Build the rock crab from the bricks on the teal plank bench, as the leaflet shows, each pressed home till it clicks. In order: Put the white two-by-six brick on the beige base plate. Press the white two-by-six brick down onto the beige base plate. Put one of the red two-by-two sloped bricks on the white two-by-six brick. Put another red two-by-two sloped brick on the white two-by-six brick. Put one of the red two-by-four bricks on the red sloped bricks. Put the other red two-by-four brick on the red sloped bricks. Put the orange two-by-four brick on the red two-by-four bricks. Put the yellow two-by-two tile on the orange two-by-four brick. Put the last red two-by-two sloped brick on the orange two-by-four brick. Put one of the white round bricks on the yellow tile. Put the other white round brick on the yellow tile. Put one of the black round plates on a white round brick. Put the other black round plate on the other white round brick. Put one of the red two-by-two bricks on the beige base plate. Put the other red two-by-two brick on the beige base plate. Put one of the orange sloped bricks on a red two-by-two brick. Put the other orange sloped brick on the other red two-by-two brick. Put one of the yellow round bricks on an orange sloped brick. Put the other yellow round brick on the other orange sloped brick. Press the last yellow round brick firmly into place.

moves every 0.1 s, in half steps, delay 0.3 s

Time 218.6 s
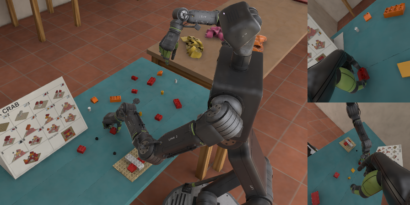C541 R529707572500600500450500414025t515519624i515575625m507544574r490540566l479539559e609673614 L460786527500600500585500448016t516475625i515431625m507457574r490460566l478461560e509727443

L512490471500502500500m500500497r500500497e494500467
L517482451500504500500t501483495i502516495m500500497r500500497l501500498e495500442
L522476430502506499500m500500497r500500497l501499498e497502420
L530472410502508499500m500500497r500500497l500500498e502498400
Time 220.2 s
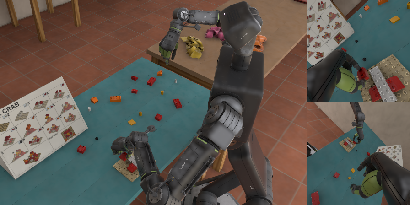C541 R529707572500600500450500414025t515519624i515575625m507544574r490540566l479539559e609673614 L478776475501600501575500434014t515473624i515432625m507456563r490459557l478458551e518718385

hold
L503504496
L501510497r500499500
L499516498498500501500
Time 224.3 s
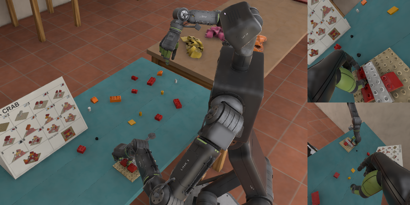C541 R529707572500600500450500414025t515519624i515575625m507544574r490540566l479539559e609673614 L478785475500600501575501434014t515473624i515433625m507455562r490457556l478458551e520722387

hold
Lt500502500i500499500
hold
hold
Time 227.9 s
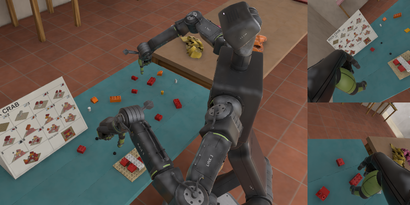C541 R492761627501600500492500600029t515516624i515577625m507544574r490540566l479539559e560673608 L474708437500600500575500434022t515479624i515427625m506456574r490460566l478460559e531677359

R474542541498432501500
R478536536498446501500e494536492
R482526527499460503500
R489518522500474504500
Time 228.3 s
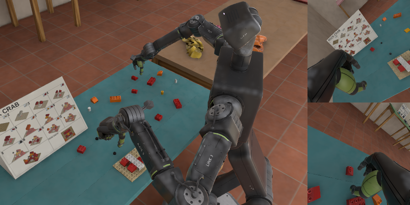C541 R486770637502600501438501579029t515516624i515577625m507544574r490540566l479539559e565678610 L474708437500600500575500434022t515479624i515427625m506456574r490460566l478460559e531678359

R491510514500484504500
R497504511499490503500
R500502504
hold
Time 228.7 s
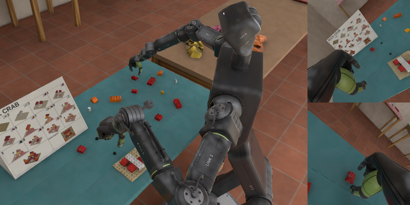C541 R482776643501600500419500559029t515516624i515577625m507544574r490540566l479539559e562684608 L474708437500600500575500434022t515479624i515427625m506456574r490460566l478460559e531677359

R501498497
hold
hold
hold
hold
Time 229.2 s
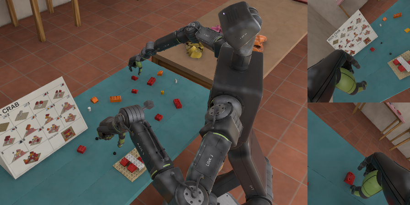C541 R482777644500600500418500557029t515516624i515577625m507544574r490540566l479539559e562687607 L474708437500600500575500434022t515479624i515427625m506456574r490460566l478460559e531677359

R503496496
hold
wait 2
R501508502500498500500
R497520504500496500500
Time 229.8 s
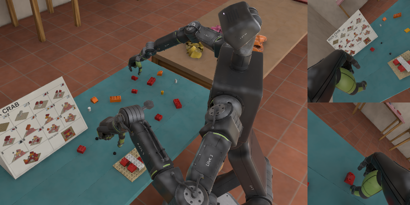C541 R482776644500600500418500557029t515516624i515577625m507544574r490540566l479539559e562686607 L474708437500600500575500434022t515479624i515427625m506456574r490460566l478460559e531677359

R497530504500496500500
R499534503
R502528499
R502518499
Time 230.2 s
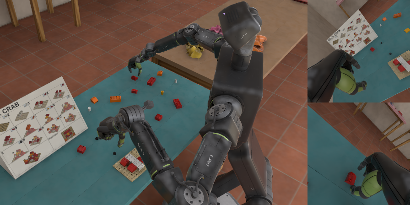C541 R481781644500600500416500555029t515516624i515577625m507544574r490540566l479539559e560691605 L474708437500600500575500434022t515479624i515427625m506456574r490460566l478460559e531677359

R502508499
hold
hold
hold
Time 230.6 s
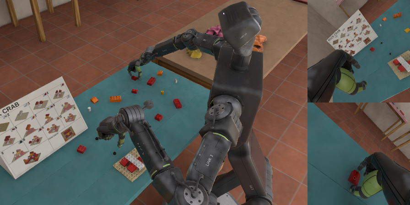C541 R481786644500600500416500555029t515516624i515577625m507544574r490540566l479539559e558695603 L474708437500600500575500434022t515479624i515427625m506456574r490460566l478460559e531677359

hold
R502496499
hold
hold
R502496499
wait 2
Rt500506500i500495500
R503496496
Ri500495500
Rt500504500i500495500
Rt500503500i500495500
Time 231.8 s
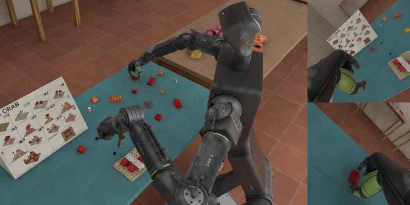C541 R481786644500600500416500555026t515519624i515575625m507544574r490540566l479539559e558695603 L474708437500600500575500434022t515479624i515427625m506456574r490460566l478460559e531677359

Rt500503500i500495500
Rt500504500i500495500
Rt500499500i500499500
Rt501506499i501494499r500500499
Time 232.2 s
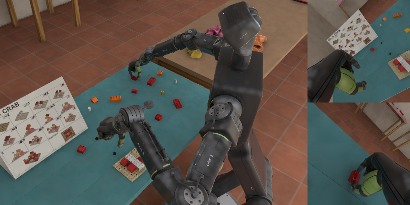C541 R481785644500600500416500555018t515524624i515569625m507544574r490540566l479539559e558695603 L474708437500600500575500434022t515479624i515427625m506456574r490460566l478460559e531677359

Rt501512497i502488497m500500497r500500497l500500497
R502494499t502518495i503483495l501500497
R502478499t501516496i502484495m500500497r500500497
R503460496t501517496i502483495m500500497r500500497l501501498
R502446483m500500497l501500498
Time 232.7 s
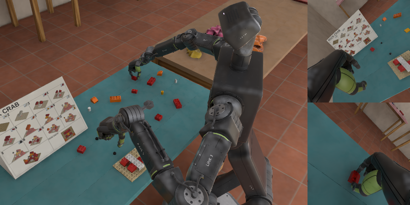C541 R481785644500600500416500555015t515525624i515567625m507544572r490540564l478539558e558695603 L474708437500600500575500434022t515479624i515427625m506456574r490460566l478460559e531677359

R504440464m500500497r500500497l500500498
R507450435m500500497r500500497l500500498
R509468408499502498500e529474517
R507484388m500500497r500501497l500501498e523494510
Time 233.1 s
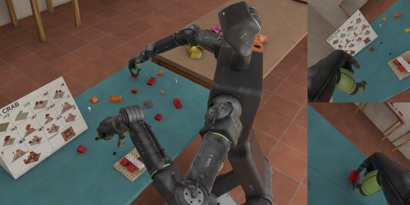C541 R481778643500600500416500555015t515526624i515567625m507544569r490540561l479540555e561688606 L474708437500600500575499434022t515479624i515427625m506456574r490460566l478460559e531677359

R506492377498504501500e511498503
R505498371
R507504370500504500500m500501498r500501499l500501499
R508506372
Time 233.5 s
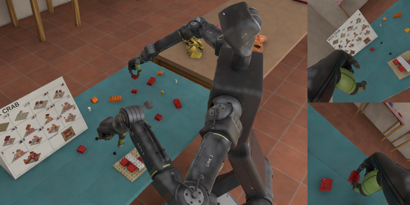C541 R482771622501600500417500556015t515526624i515567625m507544565r490541558l479540553e568681610 L474708437500600500575500434022t515479624i515427625m506456574r490460566l478460559e531677359

R508504372498504501500
R507504370r499501499
R508506372499504498500e438510467
R508504372499504498500e429508458
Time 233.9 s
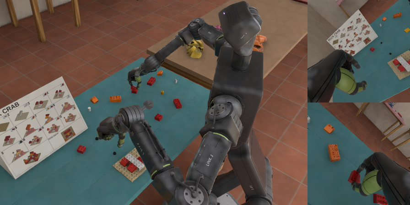C541 R483772597500600500418500558015t515526624i515567625m507545563r490542557l478541552e565683609 L474708437500600500575499434022t515479624i515427625m506456574r490460566l478460559e531677359

R509504374499504498500
R509506374
R509504374500504500500
R509504374498504501500
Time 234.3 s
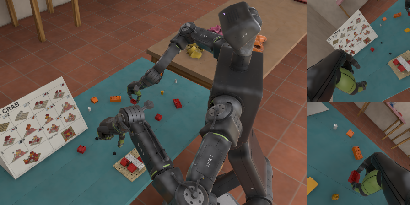C541 R485773569500600499420500560015t515526624i515567625m507545563r490542556l478542551e552686602 L474708437500600500575499434022t515479624i515427625m506456574r490460566l478460559e531678359

R509504374498504501500
R509506374
R509506374499502498500
R507504375499504498500
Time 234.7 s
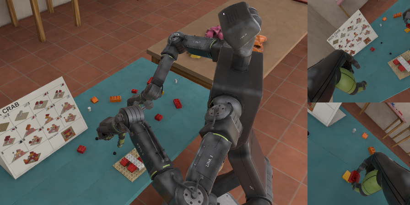C541 R486774540500600499422501563015t515526624i515567625m507545563r490542556l478542551e538694588 L473708437500600500575500434022t515479624i515427625m506456574r490460566l478460559e531678359

R508504376
R508504385498502501500
R507502400e490532406
R507502427500502500500e504538430
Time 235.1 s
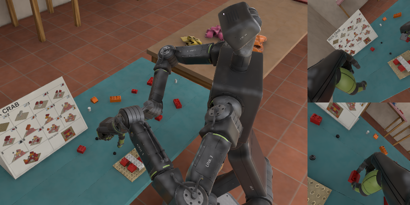C541 R487776512501600499424501565015t515526624i515567625m507545563r490542556l478542551e527701567 L473708437500600500575499434022t515479624i515427625m506456574r490460566l478460559e531678359

R506500452e510536454
R504498478e508522476
R502498495e503506492
R501498502499500503500
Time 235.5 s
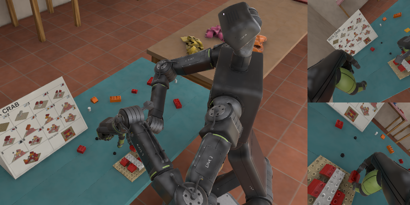C541 R488776490501600499425501566015t515526624i515567625m507545563r490542556l478542551e524708547 L473708437500600500575500434022t515479624i515427625m506456574r490460566l478460559e531678359

hold
hold
hold
hold
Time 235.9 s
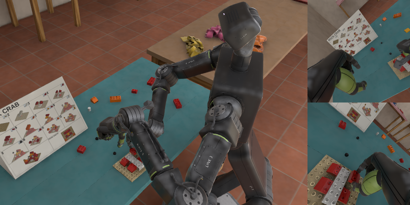C541 R489777487500600498425501566015t515526624i515567625m507545563r490542556l478542551e525711544 L473708437500600500575500434022t515479624i515427625m506456574r490460566l478460559e531678359

R502498504
hold
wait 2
R504502503
R503508505502500499500e508516498
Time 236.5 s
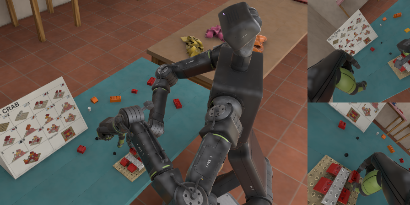C541 R489777487500600498425501566015t515526624i515567625m507545563r490542556l478542551e525711545 L474708437500600500575500434022t515479624i515427625m506456574r490460566l478460559e531678359

R502514504e513524495
R504518503e513522495
R503516501e512520496
R503512501e512518496
R502508499t502517495r500501500e511516494
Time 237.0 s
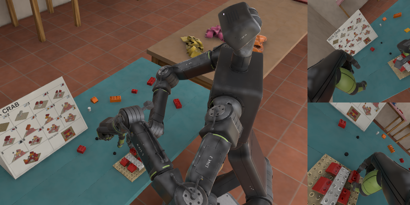C541 R489779488500600499425501566015t515526624i515567625m507545563r490542556l478542551e527713545 L474708437500600500575500434022t515479624i515427625m506456574r490460566l478460559e531678359

R500506500e508514494
R502508499e506510495
R503506501
hold
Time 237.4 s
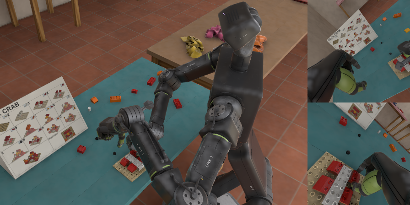C541 R489782488500600499425501566015t515526624i515567625m507545563r490542556l478542551e529717544 L473708437500600500575500434022t515479624i515427625m506456574r490460566l478460559e531678359

hold
R502502499
R502500499
R504500498
R504502498
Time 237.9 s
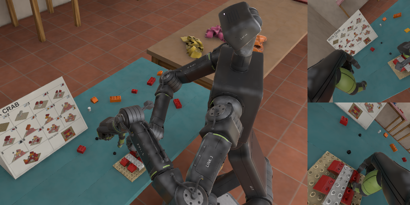C541 R489783488500600499425501566015t515526624i515567625m507545563r490543556l478542551e530719543 L474708437500600500575500434022t515479624i515427625m506456574r490460566l478460559e531678359

hold
hold
Rt503519495i503481494
R504508498t503520494i503480493
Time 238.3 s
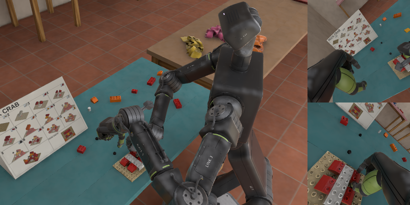C541 R489783487500600499425501566015t515526624i515567625m507545563r490543556l478542551e530719543 L473708437500600500575500434022t515479624i515427625m506456574r490460566l478460559e531678359

R504514498t503521494i503479493
R504516500
R504514500
hold
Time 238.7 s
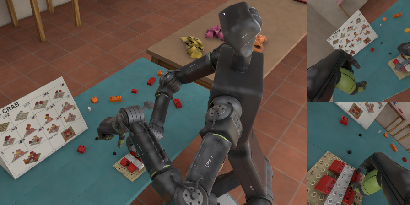C541 R489784487500600499425500566015t515526624i515567625m507545563r490543556l478542551e530719543 L474708437500600500575500434022t515479624i515427625m506456574r490460566l478460559e531678359

hold
hold
R504514500
hold
R506516499
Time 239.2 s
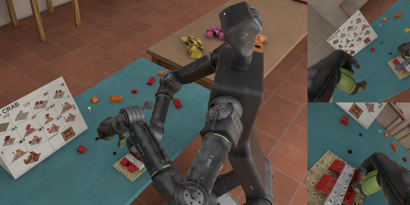C541 R488784487500600499425500566014t515526624i515567625m507545563r490543556l478542551e530719543 L474708437500600500575500434022t515479624i515427625m506456574r490460566l478460559e531678359

hold
hold
R506516499
hold
hold
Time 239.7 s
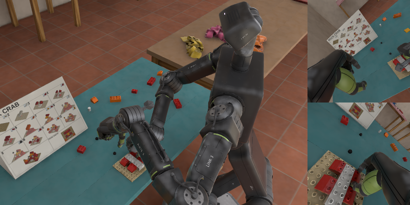C541 R489785487499600499425500566014t515526624i515567625m507545563r490543556l478542551e530719542 L474708437500600500575500434022t515479624i515427625m506456574r490460566l478460559e531678359

R501498502500500500500t501510498i502489498
R501496502t499500500i500499500
Rt500498500i500502500
R500498504t500497500i500504500
R500496504
R502492504t500498500
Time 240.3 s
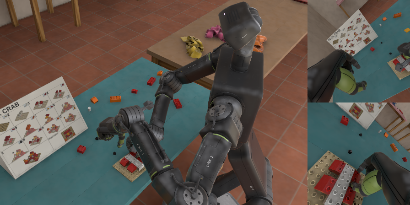C541 R488784487499600500425500566017t514525624i515568625m507545563r490543556l478542551e530719542 L473708437500600500575500434022t515479624i515427625m506456574r490460566l478460559e531678359

R503482501
R503474501
R503472501i500501500m500499503r500499502l500499501
R501474502t500499500m500499507r500497504l501497503
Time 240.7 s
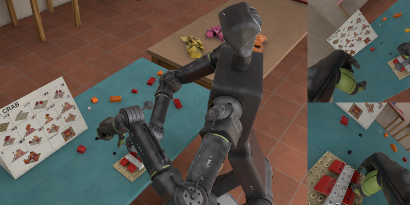C541 R488784487500600500425500566021t514522624i515571625m507545563r490543556l478542551e530718543 L474708437500600500575500434022t515479624i515427625m506456574r490460566l478460559e531678359

R501484502i500501500m500498507r500498506l501498505
Ri500501500m499500506r500499504
R503498501m499500505l500500502
Rt501499500r500500502l500500502
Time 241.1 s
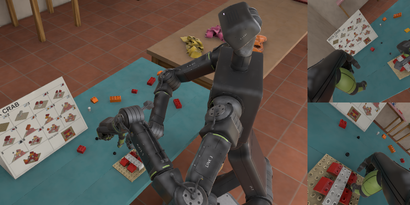C541 R488779487499600499425500566021t514522624i515572625m507544566r490541558l478540553e528716544 L473708437500600500575500434022t515479624i515427625m506456574r490460566l478460559e531678359

hold
Rt500496501i501505501m500500504r500500502
Rt500487502i502514502m499504521r500500502l500500501
Rt500476501i505524501m499525543r500500502l500500501
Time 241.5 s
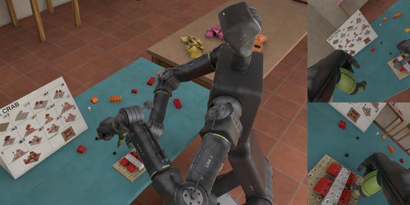C541 R488778487500600499425500566022t515521624i515573625m506543573r490540563l478539557e528716544 L473708437500600500575500434022t515479624i515427625m506456574r490460566l478460559e531678359

Rt500473498i505525498m499548545r500500502l501500501
Rt500480497i505517497m501558529l501500501
Ri504508498m501537509
Rm501520501
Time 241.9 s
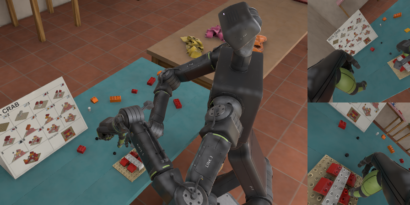C541 R488778487500600500425500566056t515503626i518593627m505554607r490540565l478539559e528716544 L474708437500600500575500434022t515479624i515427625m506456574r490460566l478460559e531678359

hold
R502498504t500505501i501495501m500495500
R505498518500502500500t500511501i501488501m500489499
R508496537500506500500t500508501i500494500e499492528
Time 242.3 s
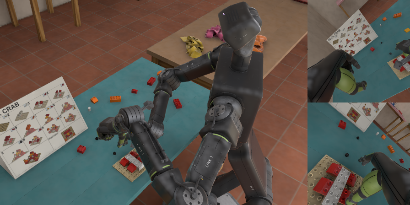C541 R488778487500600499425500566096t515488623i523605624m506605626r490540566l479539559e528716544 L474708437500600500575500434022t515479624i515427625m506456574r490460566l478460559e531678359

R510496562500510500500t500506500i500496500e491470548
R512498584500516500500t500503500e485450562
R514498605500522500500t500510501i500495501m500495501r500500498l500500499e494452575 L504498503
R518496617500524500500t500504500i500498500m500497500r500499500l500501500e512468584
